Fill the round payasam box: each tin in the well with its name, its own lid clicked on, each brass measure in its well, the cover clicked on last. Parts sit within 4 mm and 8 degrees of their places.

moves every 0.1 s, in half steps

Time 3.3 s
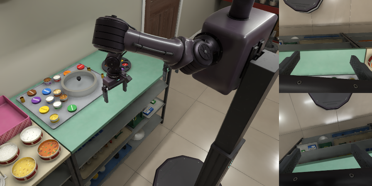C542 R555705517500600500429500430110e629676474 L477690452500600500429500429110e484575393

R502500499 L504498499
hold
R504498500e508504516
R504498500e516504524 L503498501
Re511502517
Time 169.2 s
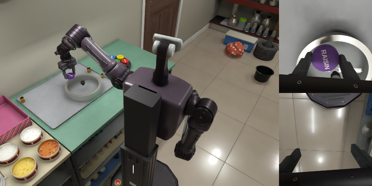C542 R589783500500600500414500551110e569754416 L391736552500600500566500575058e431629493

L589498558500506500500
L589498558500506500500
L589498558501506497500
L589498560501506497500
L587498559500506500500
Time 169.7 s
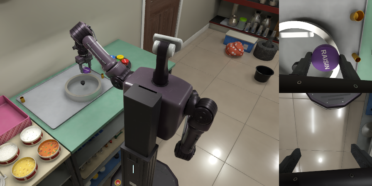C542 R589783500500600500414500551110e569754416 L413736567500600500570500572058e434630502

L589498558500508500500
L589498560502508499500
L589498558502506499500
L589498558500506500500
L589498558500506500500
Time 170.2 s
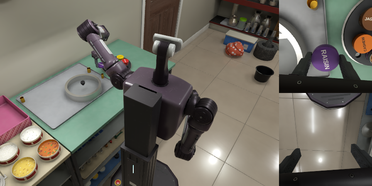C542 R589783500500600500414500551110e569754416 L440736587500600499575501567058e440633516

L589498558502506499500
L589496558502506499500
L589500558502508499500
L586510557502508499500
L574532549
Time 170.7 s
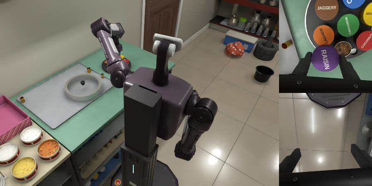C542 R589783500500600500414500551110e569754416 L464738604499600500579501562058e455637531

L559550537502504499500
L534550521
L514540508
L502520499
L500504496500500500500
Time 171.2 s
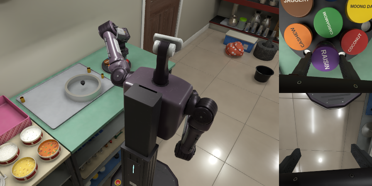C542 R589783500500600500414500551110e569754416 L473749610500600500580500560058e461644539

L500496496
hold
hold
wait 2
L499496496
hold
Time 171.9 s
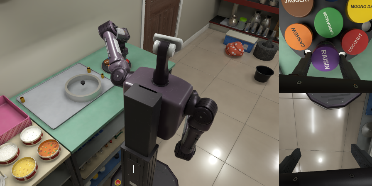C542 R589783500500600500414500551110e569754416 L473749609500600500580500560058e461644539

L499498498
hold
hold
L501502497
L499506498
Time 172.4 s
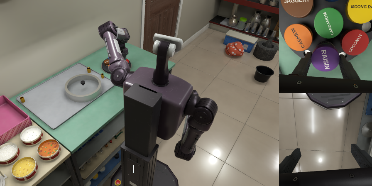C542 R589783500500600500414500551110e569754416 L473750610500600500580500560058e461644539

L499508498
L501506497
L501508497
L500510496
L499506496
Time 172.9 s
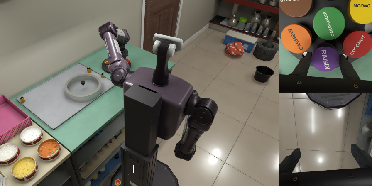C542 R589783500500600500414500551110e569754416 L473753610500600500580500560058e461646540

hold
L501498497
hold
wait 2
L501506497
L501516497
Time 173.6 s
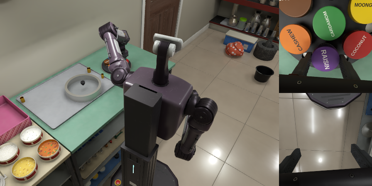C542 R589783500500600500414500551110e569754416 L473754610500600500580500560058e461647540

L499524498
L499532498
L499534498
L499530496
L499518496
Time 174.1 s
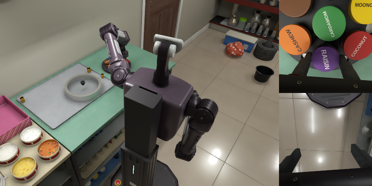C542 R589784499500600500414500551110e570754416 L473755610499600501580500560058e462648541

L499506496497500499510
L499504496499500498505
hold
hold
hold
